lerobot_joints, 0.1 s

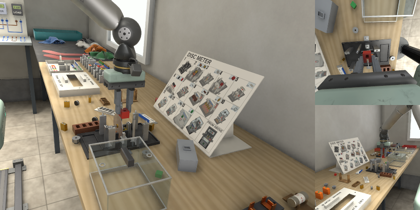R joints 25 23 -6 103 3 54 57, 473 -246 132, 0 0 -100, -100 -1 0, 23. Torso joints 470. Base. Camera 229 -834 414, 49 79 -38, 87 -49 10
{"j1.pos": 25.0, "j2.pos": 23.2, "j3.pos": -5.8, "j4.pos": 102.7, "j5.pos": 2.9, "j6.pos": 54.3, "j7.pos": 57.2, "grip.pos": 21, "t1.pos": 469.9, "forward.pos": 0.0, "left.pos": 0.0, "turn_left.pos": 0.0}

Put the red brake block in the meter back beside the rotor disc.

{"j1.pos": 25.0, "j2.pos": 25.7, "j3.pos": -6.0, "j4.pos": 104.3, "j5.pos": 3.4, "j6.pos": 50.3, "j7.pos": 57.7, "grip.pos": 13, "t1.pos": 470.0, "forward.pos": 0.0, "left.pos": -0.1, "turn_left.pos": 0.0}
